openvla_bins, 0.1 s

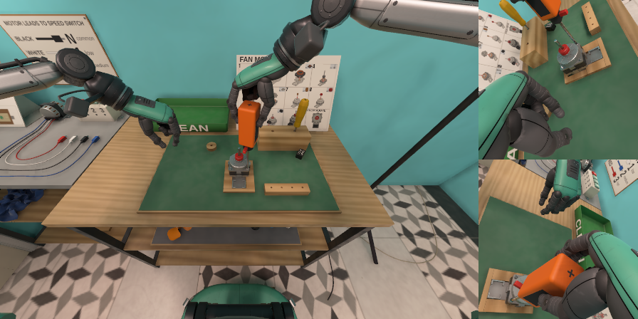R 23 -96 375, -2 68 73, -94 -26 22, 35, tips 20 21 124, 23 71 125, 6 70 125, -10 43 56, -22 42 51. L -199 -46 450, 0 67 74, -97 19 -17, 7, tips 15 -31 125, 16 -62 126, 7 -44 74, -10 -40 66, -22 -39 60. Base. Head 0 39. Camera 454, 0 -68 -74

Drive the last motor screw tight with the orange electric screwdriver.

128 128 128 128 128 128 52 128 128 128 128 128 128 128 128 128 128 128 128 128 128 128 128 128 128 128 128 128 18 128 128 128 128 128 128 128 128 128 128 128 128 128 128 128 128 128 128 128 128
